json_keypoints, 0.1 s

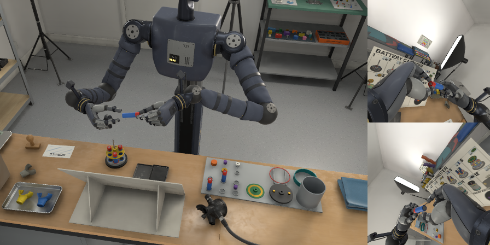R 543 -125 327, -20 97 12, 95 23 -23, 16, tips 15 25 125, 15 68 126, 6 43 74, -10 40 66, -21 39 60. L 525 -39 339, 24 -93 -27, -97 -21 -11, 4, tips 15 -34 124, 15 -61 125, 7 -45 63, -10 -42 56, -22 -42 51. Base. Camera 1375 335 1112, -73 -18 -66, -26 96 3
{"right": {"points": [567.4, -241.2, 312.3, 526.2, -128.7, 331.2, 559.9, -120.6, 323.0], "thumb": [14.7, 25.2, 124.6], "index": [15.2, 68.0, 125.5], "middle": [6.2, 43.5, 74.5], "ring": [-10.0, 40.3, 66.1], "little": [-21.4, 39.2, 59.6]}, "left": {"points": [497.1, 73.6, 371.1, 513.6, -41.1, 337.7, 537.3, -35.9, 340.4], "thumb": [14.9, -33.7, 123.6], "index": [15.4, -61.3, 124.9], "middle": [6.9, -44.9, 62.9], "ring": [-10.1, -42.1, 56.2], "little": [-21.8, -42.0, 50.9]}, "base": [0.0, 0.0, 0.000]}

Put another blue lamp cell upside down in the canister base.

{"right": {"points": [561.5, -227.6, 307.7, 522.6, -115.1, 330.6, 555.1, -107.5, 322.8], "thumb": [14.7, 28.1, 124.6], "index": [15.1, 65.7, 125.6], "middle": [6.1, 43.5, 73.9], "ring": [-10.0, 40.4, 66.2], "little": [-21.2, 39.2, 59.6]}, "left": {"points": [496.5, 74.0, 371.4, 515.3, -40.3, 338.3, 534.7, -36.0, 340.5], "thumb": [17.1, -48.9, 118.1], "index": [18.4, -46.4, 119.4], "middle": [6.8, -44.9, 62.8], "ring": [-10.6, -41.6, 56.9], "little": [-21.4, -42.0, 50.7]}, "base": [0.0, 0.0, 0.001]}
